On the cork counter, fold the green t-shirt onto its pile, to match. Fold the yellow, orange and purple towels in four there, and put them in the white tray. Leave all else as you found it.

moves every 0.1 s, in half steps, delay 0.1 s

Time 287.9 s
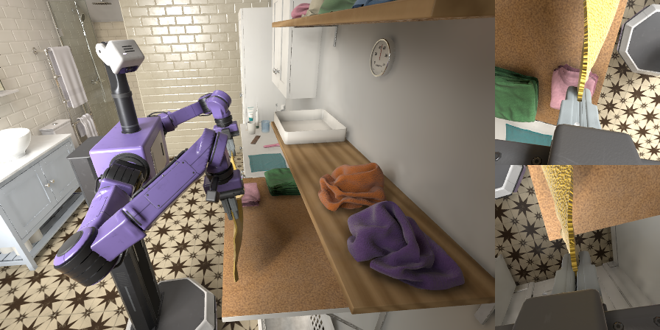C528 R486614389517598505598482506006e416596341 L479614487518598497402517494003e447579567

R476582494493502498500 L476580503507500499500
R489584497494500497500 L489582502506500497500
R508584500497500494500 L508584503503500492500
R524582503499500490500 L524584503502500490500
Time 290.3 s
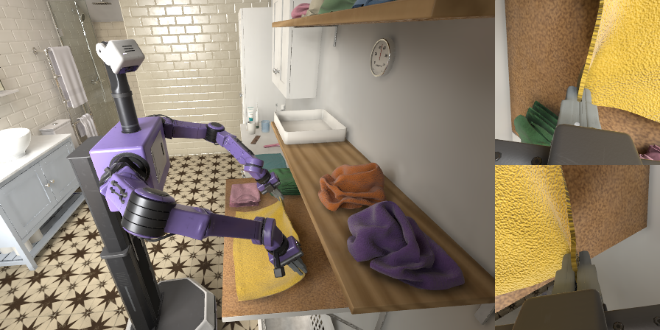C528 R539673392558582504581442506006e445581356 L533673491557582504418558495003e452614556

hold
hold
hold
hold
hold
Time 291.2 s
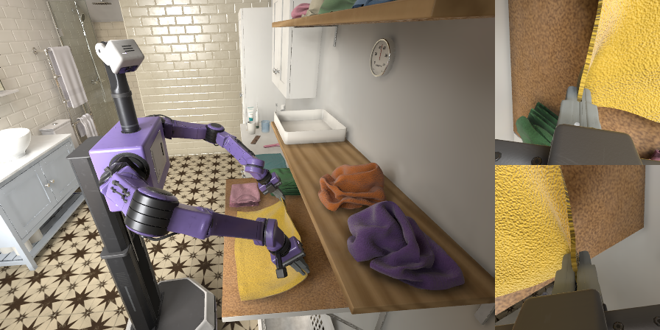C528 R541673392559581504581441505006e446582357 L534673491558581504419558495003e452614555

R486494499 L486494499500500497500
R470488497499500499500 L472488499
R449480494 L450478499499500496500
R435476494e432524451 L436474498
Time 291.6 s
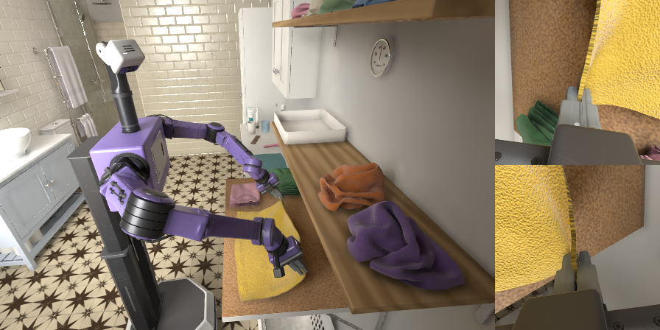C528 R538671392559581504580441505006e444582356 L531672491559581504420559495003e452614557

R427480493500500497500 L426478499500498497500
R425488492 L424490499500498497500
R425500492500500497500 L424500499
R424510493500500497500 L425508500502500496500
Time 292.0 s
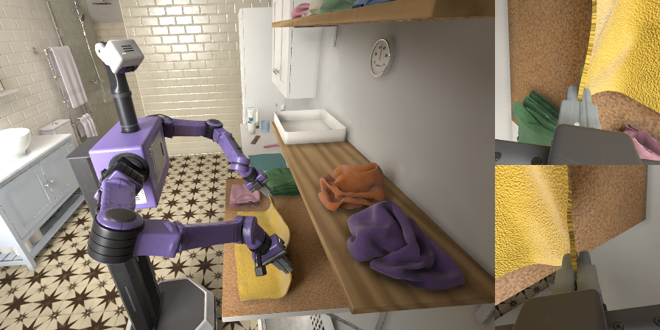C528 R525668390560580504579439505006e431588346 L518668491561579504421561494003e450612563

R425520495500500497500 L426518499
R428526495500500494500 L428526498502500496500
R432534494 L431536498500500494500
R435540494500500494500 L435542499500500494500
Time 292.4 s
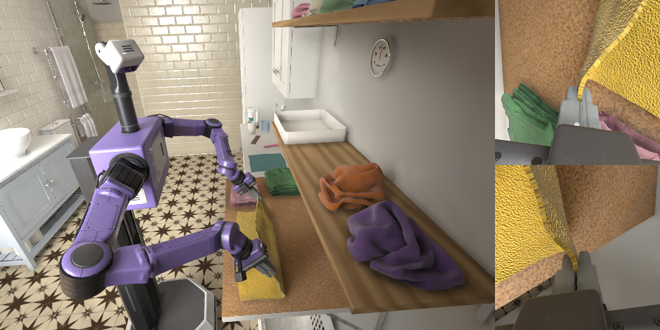C528 R512672389562578504578438505006e413605341 L505671490563578504422563495003e448612567

R439546495500500494500 L439548498500500494500
R445550496499500493500 L445550499502500493500e486544502
R456546496499500493500 L456546499502500493500e479558503
R468540497500500494500 L467538500500500494500e476558503
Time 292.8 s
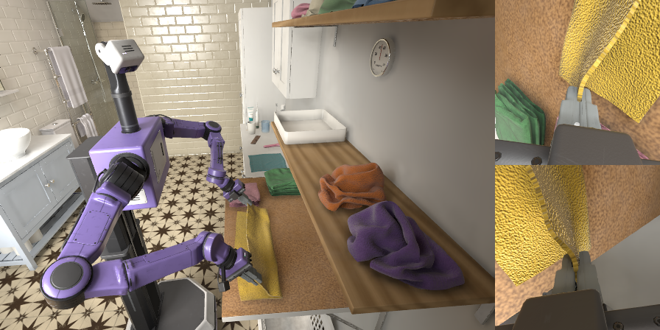C528 R501680388565576504576435505006e397618343 L495680490565576504425566495003e446616568

R480524499 L482524500e483536502
L492512500500500497500
hold
hold
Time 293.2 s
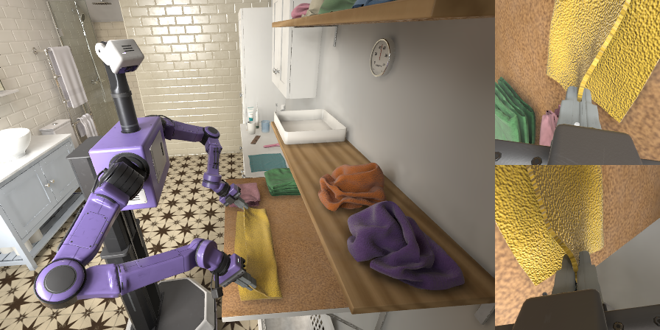C528 R498684387567574504574433505006e391621345 L491684490567574505426567495003e443624568

hold
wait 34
R494506500500500497500 L494504503499500499500
R487510501 L486510502499500496500
R477518499500502494500 L477518502500500494500e486524505
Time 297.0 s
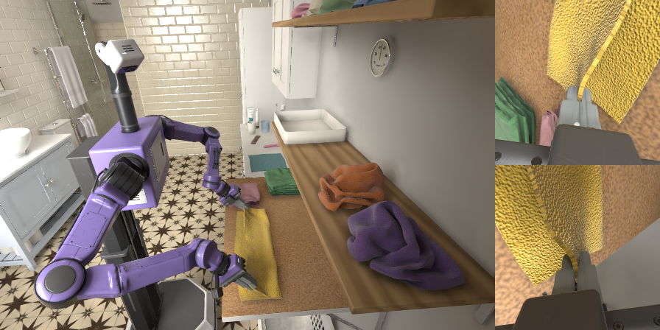C528 R498684387567574504574433505006e391621345 L491684490567574505426567495003e443624568

R472522499502502493500 L473522500500500492500e481534503
R473524497502500493500 L474524501e481534503
R480520499500500494500 L480520502500500494500
R489514499 L489512499
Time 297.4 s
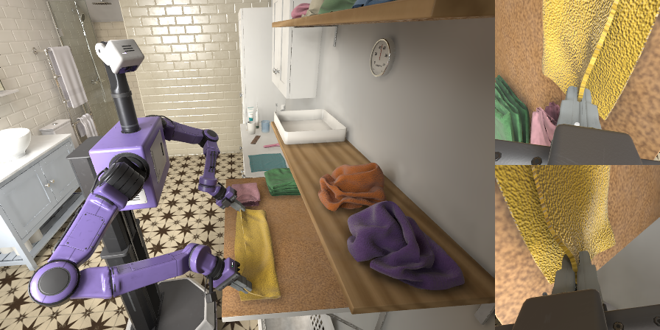C528 R494688387570572505571430504006e384625347 L487688490570572504429570495003e440629569

L496506498500500497500
hold
L500500500
hold
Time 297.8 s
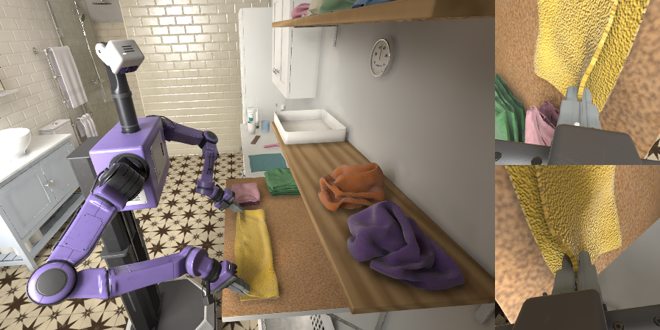C528 R492689387571571504571429504006e382626348 L486689490571571504430571495003e440630569

hold
R500500500500500500511 L500500500500500500514
hold
hold
hold
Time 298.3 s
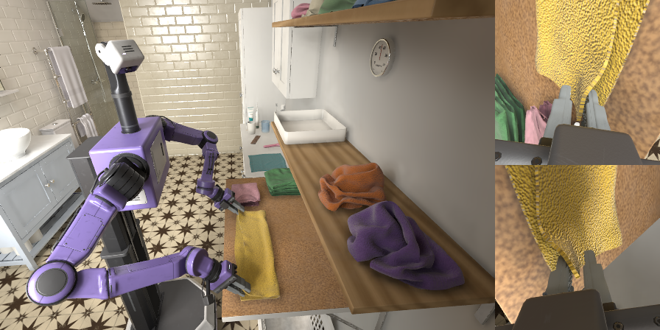C528 R492690387571571504571429504018e382626348 L486689490571571504429571495017e440630569

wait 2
R486480499 L484480501
R470460497 L469460498
R458446498 L458444498
R456446499 L456448499
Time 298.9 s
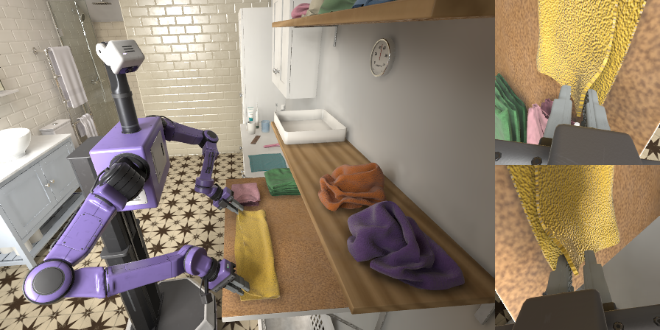C528 R490687387571571504571429504018e379624348 L484686490571571504430571495017e440629569

R470464500 L470464500
R487482498
hold
hold
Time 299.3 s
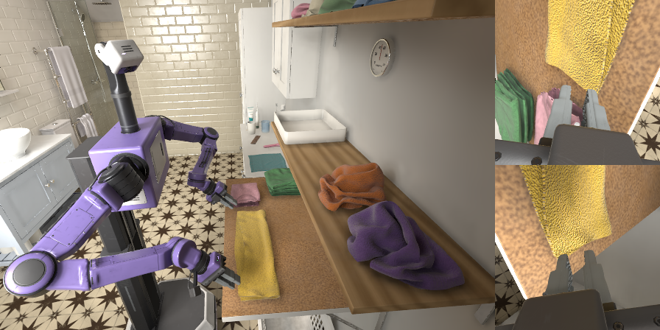C528 R484679386571571504571429504018e372619349 L477679490571570504430571495017e442625570

hold
R499500501
hold
R501500501501504501539 L498492504500500503500
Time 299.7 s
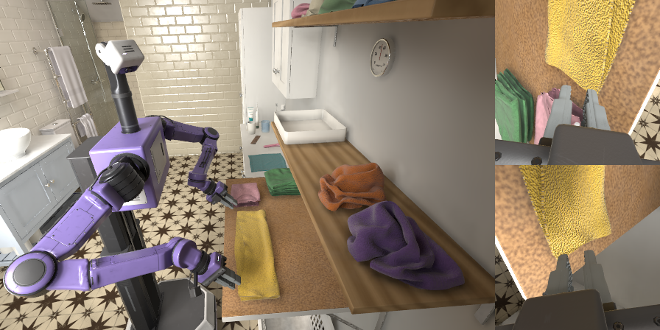C528 R485679386571571504571429504018e372619349 L478679490571571505430571495017e442625570

R504498499505512506500 L495482510497498508500
R506498497508518509500 L493472517496496514500
R506498497509520510500 L493468519495496515500
R507498499509522510500e523518498 L490468519496496514500
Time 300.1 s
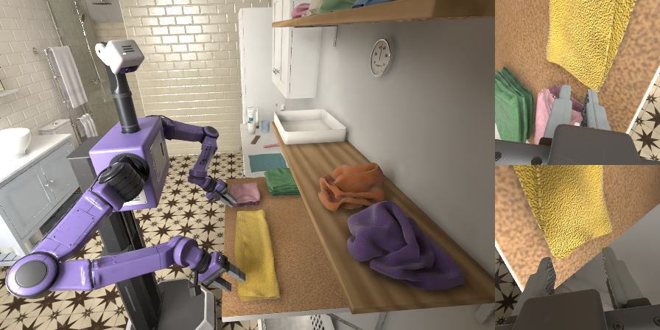C528 R485679386569573502573431498057e374621349 L477677491568574504427568493017e441624572

R509498498509522510500 L492468518496496514500
R507498496509522510500 L492470518498496515500
R507498496509520510500 L492468518496496517500
R506496497509520510500 L492470518495496515500
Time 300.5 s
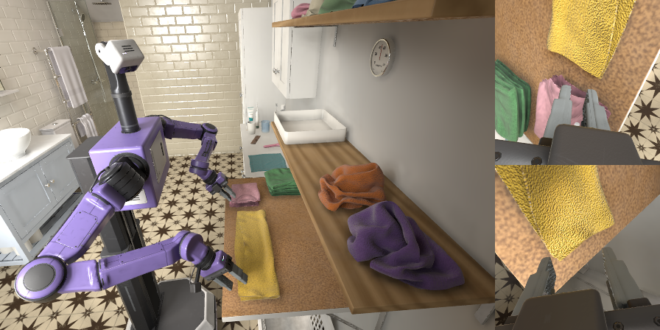C528 R487679386563577497576437483057e379624348 L475671495559580504420560490017e439620577

R507496499509520510500 L492468518496496514500
R506498500508522512500 L493472522496496514500
R507498499509522510500e532506493 L494476527497496511500
R507498499509522510500 L498482531498496510500
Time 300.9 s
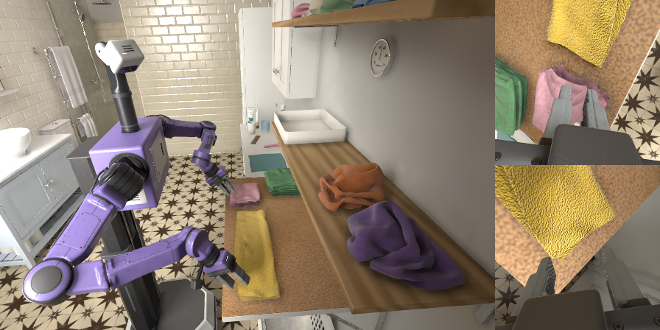C528 R488679385557582494577444469057e385624347 L474665498552585503416552487017e437618581

R506498497509520510500 L500482533497496508500
R504496499509520510500 L500484535498496507500
R506496497509520510500 L501486537498496507500
R506496500509522510500 L502488538498498507500
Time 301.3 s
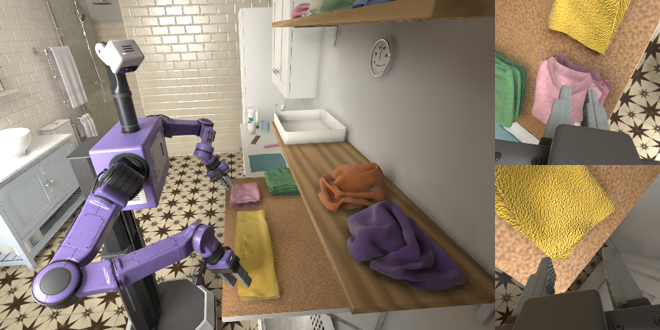C528 R489678385552585492576450458057e388624346 L474662503548588503414548484017e434616585

R507498499508522512500e537492491 L502488538498498507500
R507498499508520512500 L501488540498498507500
R507498499509520510500 L501488540497496506500
R506498500509520510500 L502486538497496506500
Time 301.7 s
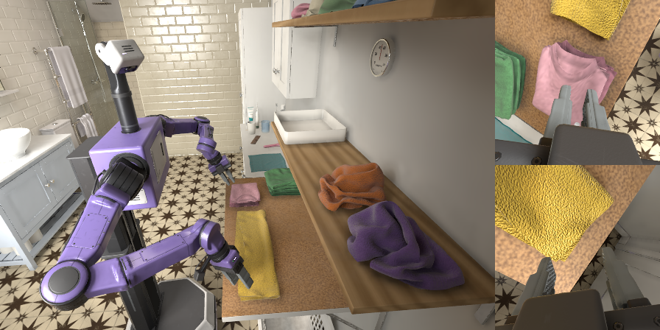C528 R490678385544589490572458444057e396622344 L474660511544590502412543482017e427614591

R506496500509522510500 L502486538498496507500
R506496500509522510500 L504486540498498507500
R504498499509522510500 L504488540498498507500
R506496500509520510500 L502488541497496506500
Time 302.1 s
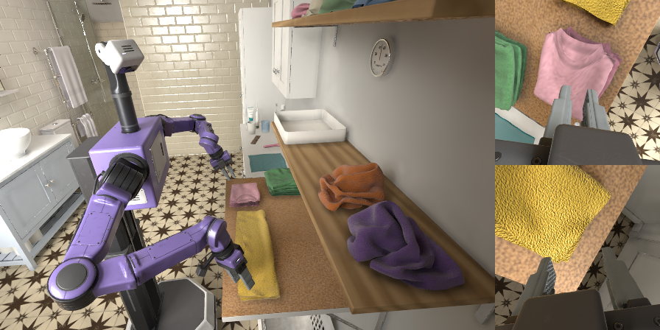C528 R491677385537592490566466433057e403618343 L474657518540592501411540480017e421612596

R506496500509520510500 L501488540498496504500
R506496500509520510500e531476496 L501488540500496506500
R506496500509520510500 L502488538498498507500
R507498499509520510500 L502488538498496507500
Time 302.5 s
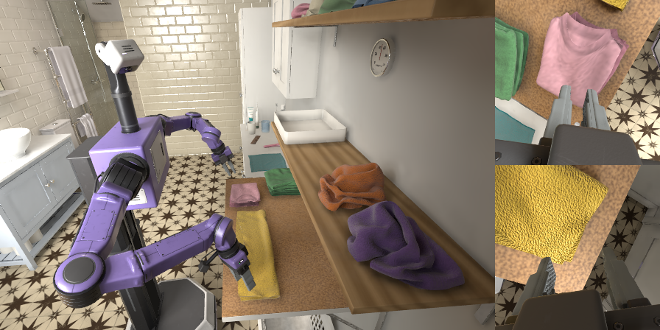C528 R492677385530595491559474423057e408614342 L474655525537593501410536477017e415610599

R507496499509522510500 L502488538497496506500
R506496500509522510500 L501486540497496506500
R506496500509522510500 L501486540498498507500
R506496500509520510500 L502486538498498507500
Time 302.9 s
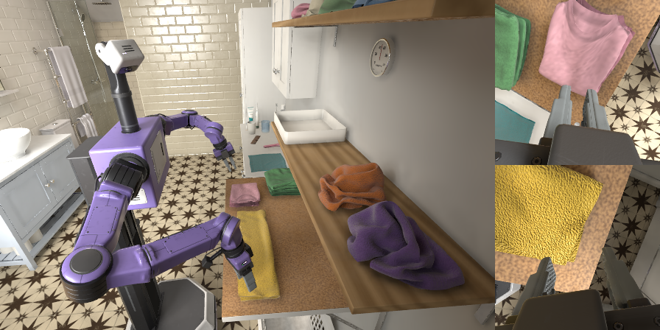C528 R493676385523597493550482415057e413608341 L475653531534594500409533475017e411608601

R506496500509520510500 L502488538498498507500
R507496502509520510500e531446504 L502488538497496506500
R507496502509520510500 L501488540497496506500
R507496502509520510500 L501488540500496506500
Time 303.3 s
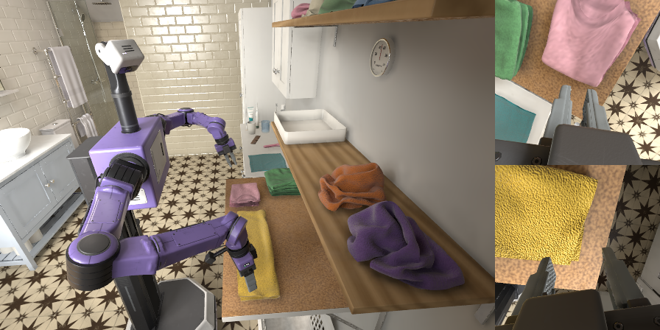C528 R494676385515599496539490408057e420596342 L475651539530595499408528473017e405605604

R507496502509522510500e526466508 L501488540498498507500
R506496500509522510500 L502488538498498507500
R506498500509520510500 L502486538497498506500
R506496500509520510500 L502486538498496504500
